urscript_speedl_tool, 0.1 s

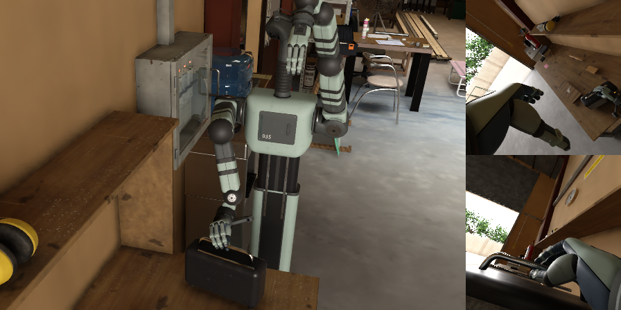R 16 893 1188, 17 37 -91, -43 -81 -41, 8, tips 13 26 105, 18 48 105, 3 46 106, -11 48 102. L 188 366 1344, 0 100 0, 22 0 98, 81, tips 13 10 103, 18 -89 104, 3 -89 105, -11 -90 102. Camera 1078, 2 44 90, 100 -4 0

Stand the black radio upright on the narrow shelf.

speedl(in_tool([0.007, 0.004, 0.002, 0.00, 0.00, 0.00]), a=5) # right
rq_move(255) # right
set_thumb([0.025, 0.154, -0.097]) # right
set_index([-0.006, -0.091, -0.054]) # right
set_middle([0.005, -0.053, -0.029]) # right
set_ring([0.005, -0.021, 0.001]) # right
speedl(in_tool([-0.003, -0.001, 0.000, 0.00, 0.00, 0.00]), a=5) # left
rq_move(0) # left
set_thumb([0.000, 0.000, 0.000]) # left
set_index([0.000, 0.000, 0.000]) # left
set_middle([0.000, 0.000, 0.000]) # left
set_ring([0.000, 0.000, 0.000]) # left
